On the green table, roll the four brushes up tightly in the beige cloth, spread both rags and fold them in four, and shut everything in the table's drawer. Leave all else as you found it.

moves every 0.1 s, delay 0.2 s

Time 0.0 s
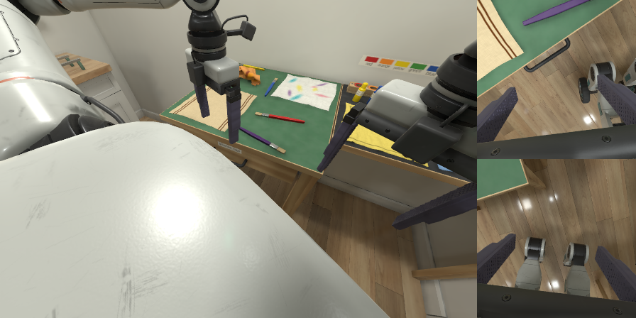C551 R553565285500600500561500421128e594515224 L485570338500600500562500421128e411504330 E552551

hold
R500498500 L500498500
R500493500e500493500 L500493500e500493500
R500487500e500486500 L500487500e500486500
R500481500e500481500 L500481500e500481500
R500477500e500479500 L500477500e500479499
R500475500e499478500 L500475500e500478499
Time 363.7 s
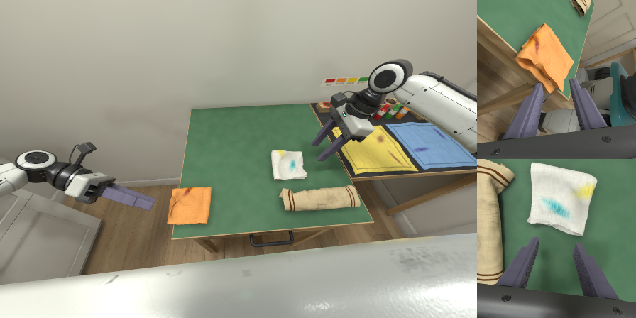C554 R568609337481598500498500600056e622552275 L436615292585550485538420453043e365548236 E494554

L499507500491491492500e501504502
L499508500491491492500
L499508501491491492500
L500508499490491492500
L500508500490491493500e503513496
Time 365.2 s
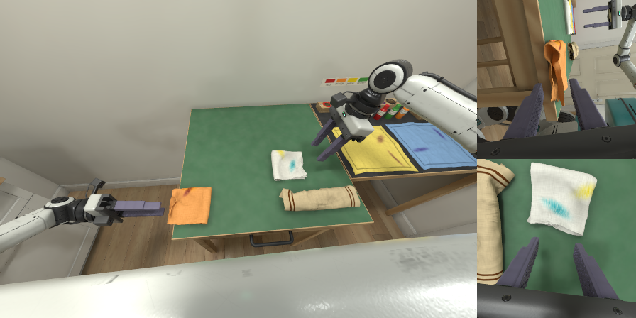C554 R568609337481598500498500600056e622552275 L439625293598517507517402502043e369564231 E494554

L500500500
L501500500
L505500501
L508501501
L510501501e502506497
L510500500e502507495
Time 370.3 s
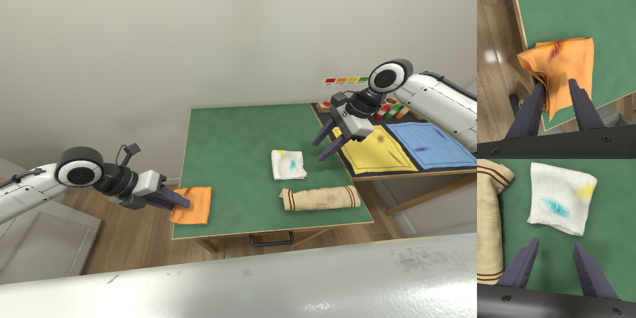C554 R568609337481598500498500600056e622552275 L454622294543590503590457507040e369560241 E494554

L497501500500500500497
L497501500
L497502500500500500497
L497502500
L498501500500500500497
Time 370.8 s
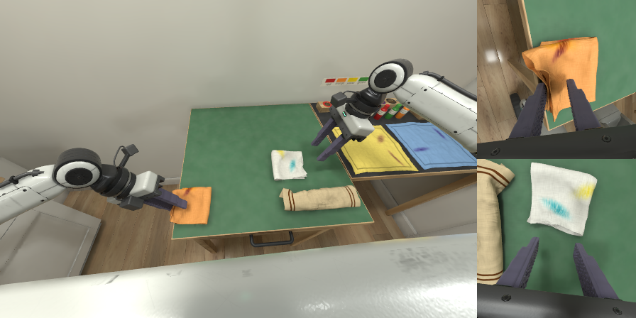C554 R568609337481598500498500600056e622552275 L452623294543590503590457507031e369559240 E494554

hold
L500500500500500500497
hold
L500500500500500500497
hold
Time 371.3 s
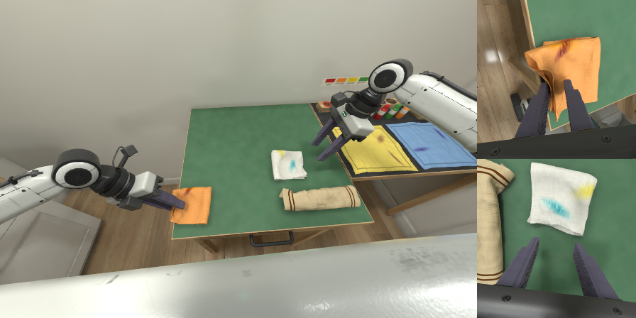C554 R568609337481598500498500600056e622552275 L452624294543590503590457507025e369559240 E494554

L499500499500500500497
L499501499
L499501500500500500497
L498501500
L498501500500500500497
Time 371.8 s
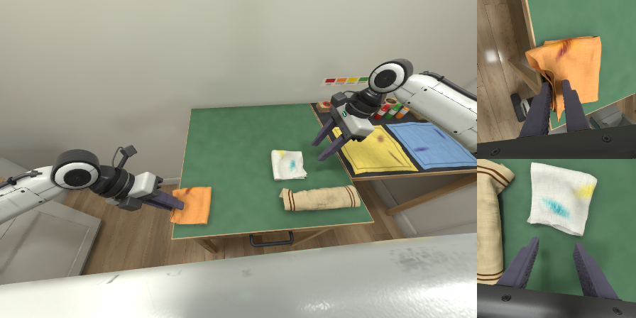C554 R568609337481598500498500600056e622552275 L452624294543590503590457507016e368559239 E494554

L499501500
L500501500500500500497
hold
L500500500500500500497
hold
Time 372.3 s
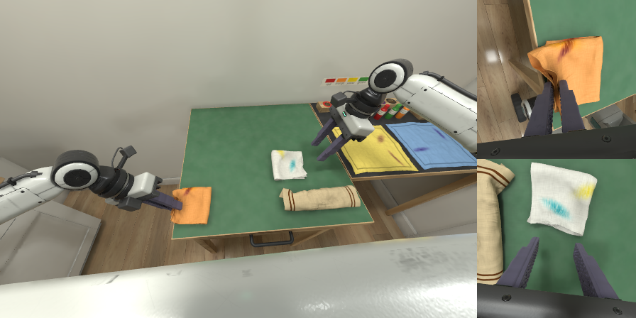C554 R568609337481598500498500600056e622552275 L451624294543590503590457507010e368558239 E494554

hold
L502494500
L503489500
L505486500
L507486501
L509486501
L511485501
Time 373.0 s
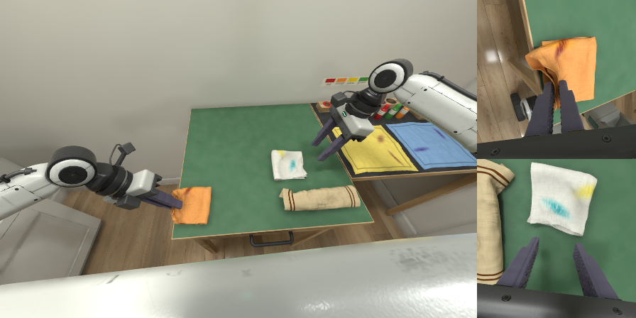C554 R568609337481598500498500600056e622552275 L453619294543590503590457507010e369558241 E494554

L513485501e504499513
L513487501
L513489501
L512491501
L512492501
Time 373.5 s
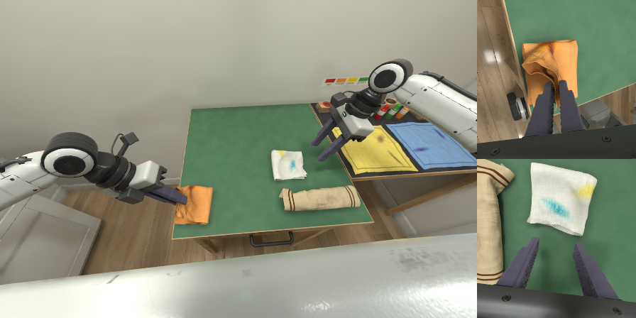C554 R568609337481598500498500600056e622552275 L458613294543590503590457507010e370558246 E494554

L512493501
L512494501
L514495501
L516496501
L519496501
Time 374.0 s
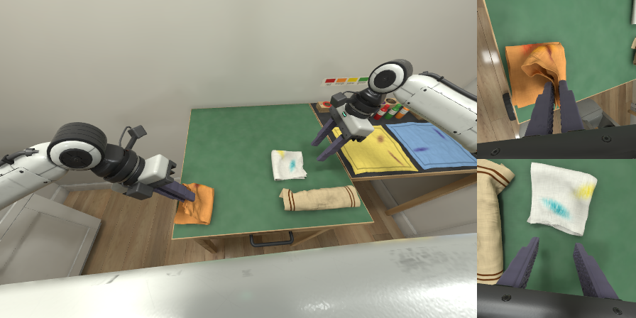C554 R568609337481598500498500600056e622552275 L466608295543590503590457507010e375561254 E494554

L520497502
L519498502
L516499501
L513500501
L510501501
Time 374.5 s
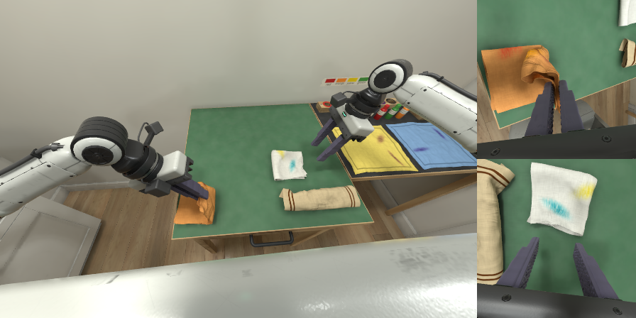C554 R568609337481598500498500600056e622552275 L476606295543590503590457507010e382565263 E494554

L508502500
hold
L501500500
hold
hold
